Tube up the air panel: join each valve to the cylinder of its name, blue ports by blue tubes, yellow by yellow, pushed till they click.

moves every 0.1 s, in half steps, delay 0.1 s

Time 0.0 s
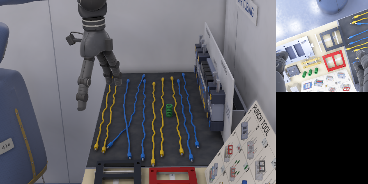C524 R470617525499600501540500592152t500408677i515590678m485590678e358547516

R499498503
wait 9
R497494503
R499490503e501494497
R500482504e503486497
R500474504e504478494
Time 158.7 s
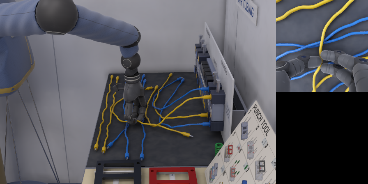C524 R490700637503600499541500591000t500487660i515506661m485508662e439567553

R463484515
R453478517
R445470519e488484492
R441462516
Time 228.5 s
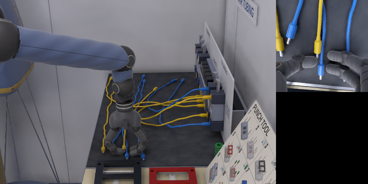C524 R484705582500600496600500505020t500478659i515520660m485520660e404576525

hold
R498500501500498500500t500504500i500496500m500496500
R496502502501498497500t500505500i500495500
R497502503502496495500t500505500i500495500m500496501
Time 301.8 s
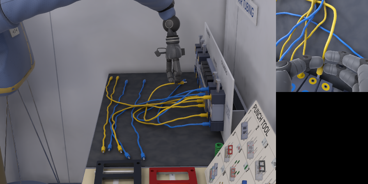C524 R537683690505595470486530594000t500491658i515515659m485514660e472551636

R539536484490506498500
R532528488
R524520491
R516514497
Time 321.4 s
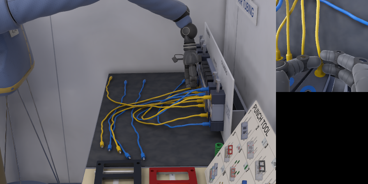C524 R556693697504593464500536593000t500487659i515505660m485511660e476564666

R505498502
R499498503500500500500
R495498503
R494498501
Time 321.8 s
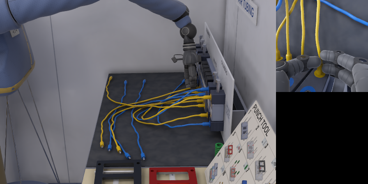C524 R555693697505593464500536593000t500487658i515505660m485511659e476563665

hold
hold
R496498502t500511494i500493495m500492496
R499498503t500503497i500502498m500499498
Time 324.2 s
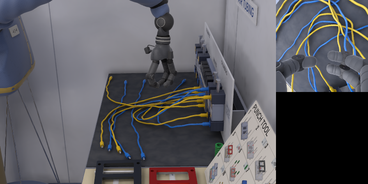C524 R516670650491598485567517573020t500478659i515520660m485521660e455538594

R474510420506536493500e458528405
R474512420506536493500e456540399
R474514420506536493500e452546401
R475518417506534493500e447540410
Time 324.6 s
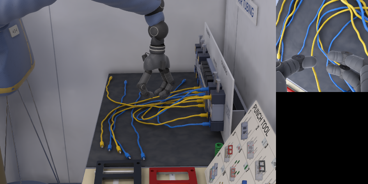C524 R510673632493599492585510552020t500478659i515520660m485521660e445543572

R475520412503534492500
R473522409503536492500
R472528407503534492500e436540419
R473532404501530493500e435536426
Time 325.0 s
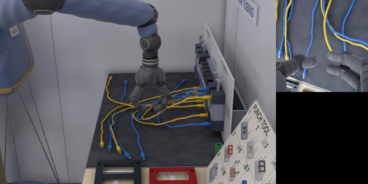C524 R505678612497600496596504528020t500478659i515520660m485521660e432551552

R475536404499522494500e443538438
R478540409498514496500e449540447
R482540423499506498500e462536460
R486538436
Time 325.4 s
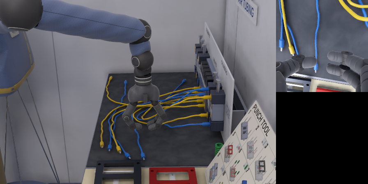C524 R500688590500600497599500513020t500478659i515520660m485521660e416561536

R488536455e479538474
R490534469e490538483
R495526485
R497518493
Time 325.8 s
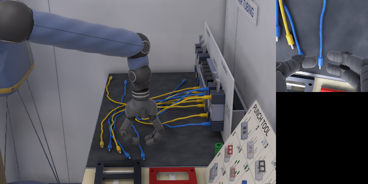C524 R498696582500600497599500514020t500478659i515520660m485521660e413567532

R497506499
hold
hold
hold
R499498503
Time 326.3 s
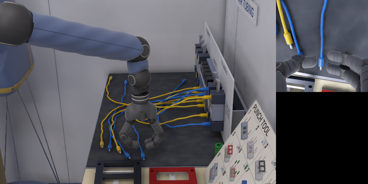C524 R498697582501600497599500514020t500478659i515520660m485521660e413568532

R500496504
hold
hold
hold
R499506503
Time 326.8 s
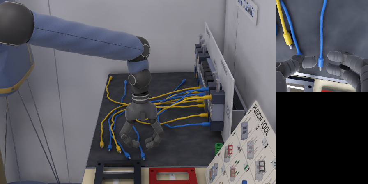C524 R498697582501600497599500514020t500478659i515520660m485521660e413567532

R500516504e505526497
R500524504500498500500e503542492
R499524503
R496522502
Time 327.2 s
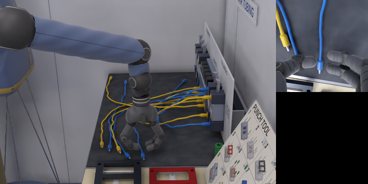C524 R499701583500600497599500514020t500478659i515520660m485521660e414572532

R497516503
R499506503
R498500501
hold
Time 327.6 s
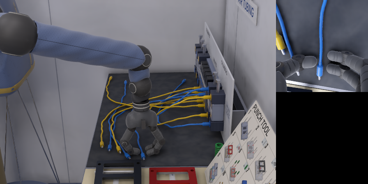C524 R499705583500600497599500515020t500478659i515520660m485521660e415574532

hold
hold
R497498503t500505500i500496500m500496500
Rt500506500m500495500
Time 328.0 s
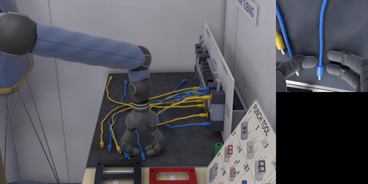C524 R499705582500600497599500515020t500478659i515520660m485521660e414575532

R499500503i500496501m500495500
Rt500504500i500496501m500495500
Ri500496501m500495500
R496498502t500503500i500496500m500495500
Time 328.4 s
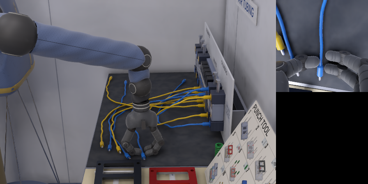C524 R499705583501600497599500515009t500484658i515516660m485515660e415575532

Rt500503500i500495500m500499500
R498496501t500504500i500495500m500501500
R498490501t500504500
R498482501t500505499i500495500
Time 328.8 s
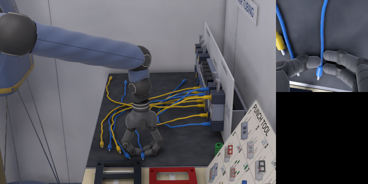C524 R499705583501600497599500515003t500487659i515511660m485514661e414574531

R497472503t500500499i500494499
R497464503i500494499
R499458503t500502498i500498498m500498498
R499458503t500505497i500498498m500496498e496484502
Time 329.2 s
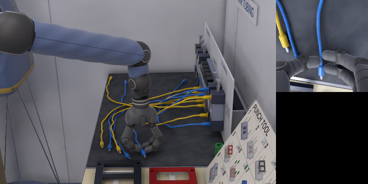C524 R499699583501600497599500515004t500485660i515508661m485515661e413572531

R498474501t500507496i500497497m500495498
Rt500507496
hold
Rt500506497
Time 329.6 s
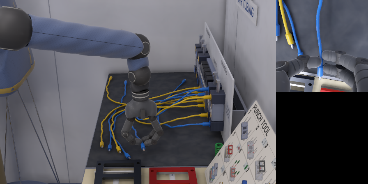C524 R499695583501600497599500515001t500487659i515509660m485513660e412570531

hold
R497492503
R497478503
R498460505
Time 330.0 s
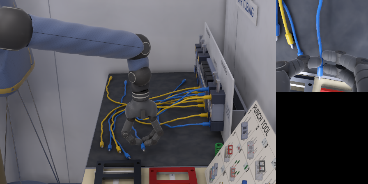C524 R499695583501600497599500515001t500488659i515509660m485513660e412570531

R501442513
R504428522498498501500e505468511
R508422540499488503500e520458524
R513424556499476507500
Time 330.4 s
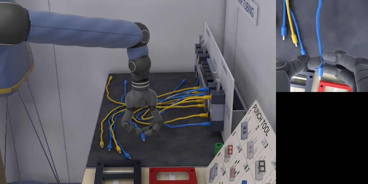C524 R499684585501600497599500515001t500488659i515509660m485513660e411566532

R515440566498470510500
R517454569495466509500e556448560
R518468567495466509500e556436569
R518472567497466508500e555452567
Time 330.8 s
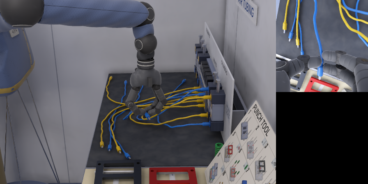C524 R503670600496600494592506539001t500488659i515509660m485513660e424551546

R517480565497466508500e554470563
R515488561495466509500
R517490560494466507500
R518492562494466507500
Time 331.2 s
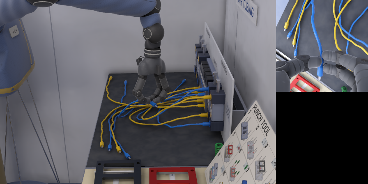C524 R506667611492599490580512558001t500488659i515509660m485513660e432546556

R518496562494466505500e550474574
R516498563494466505500e545456587
R518498562494466505500e542462586
R519498560493466503500e541482578
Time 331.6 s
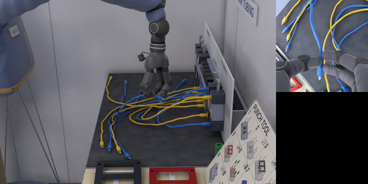C524 R511667626490598482559520578001t500488659i515509660m485513660e445536577

R519502560493466503500e541494574
R519506560493466503500e541498574
R522506562492466502500e540498576
R523506564492464502500e537500580
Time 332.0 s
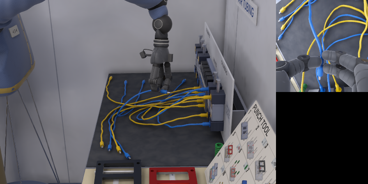C524 R516668637493597476539525588001t500488659i515509660m485513660e452535590

R525508568492464502500
R527510569491466500500
R534514573491466500500
R540518576491468500500e536514596
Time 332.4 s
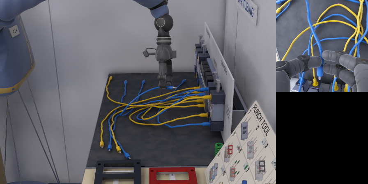C524 R522670651499595468514532594001t500488659i515509660m485513660e459534607

R550522578495478498500e536524596
R556522578497490499500e535536590
R557522562e531542576
R555518547
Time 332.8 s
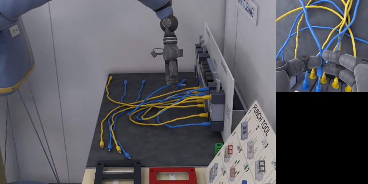C524 R535676669503593464498536593001t500488659i515509660m485513660e468540632

R547514529
R538508515
R529504506
R521500503
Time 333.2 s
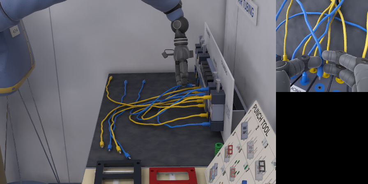C524 R545680674503593464498536593001t500488659i515509660m485513660e471546640

R510498502
hold
hold
hold
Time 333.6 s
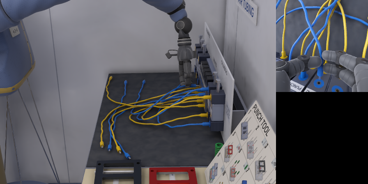C524 R547680674504593464498536593001t500488659i515509660m485513660e471547640

hold
R505494502
R510492502
R510494502
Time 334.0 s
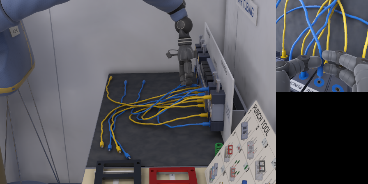C524 R548679674504593464498536593001t500488659i515509660m485513660e471547640

R507498501
R505500502
R504500500
R504502500
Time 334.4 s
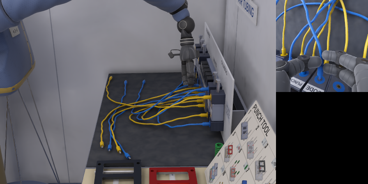C524 R550680674504593464498536593001t500488659i515509660m485513660e472548642

R504502500
R505500502
R503496503
R503494501
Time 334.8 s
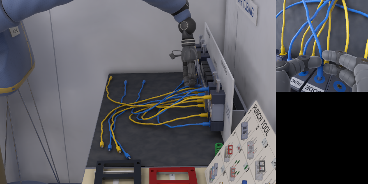C524 R552681674504593464498536593000t500488659i515509660m485513660e472549642

hold
R501496502
hold
R503496501t500507496i500494497m500495498
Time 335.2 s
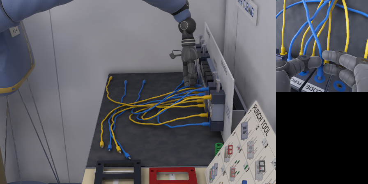C524 R552680674504593464498536593000t500488659i515509660m485513660e472549642

R506494499t500511494i500491495m500492496
R511492499t500513492i500489494m500490495
R513492500
R515494500t500512492i500489494m500489495
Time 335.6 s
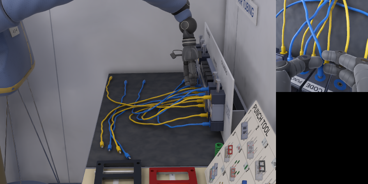C524 R553680674504593465498536593000t500490658i515508660m485513660e472549643

R515496500
R519496498
R522496499e505512520
R523496498e505512520
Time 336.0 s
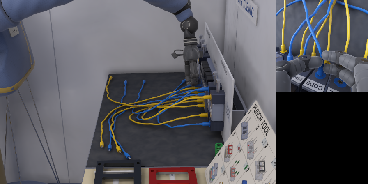C524 R554680674504593464498536593000t500490658i515508660m485513660e473550644

R521496497e506512517
R517494499t500511493i500490494m500490495
Rt500509495i500492496m500492497
Rt500506496i500494496m500494497
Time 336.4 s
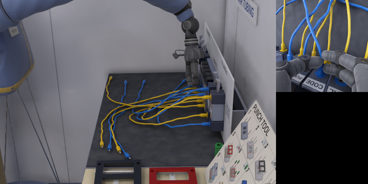C524 R555680674504593464498536593000t500490659i515508660m485513660e473550645

Rt500504498i500496498m500496499
R517494499500502500500t500503498i500497498m500497499
hold
R512496501
R501498502
R495498503t500506497i500495498m500495498
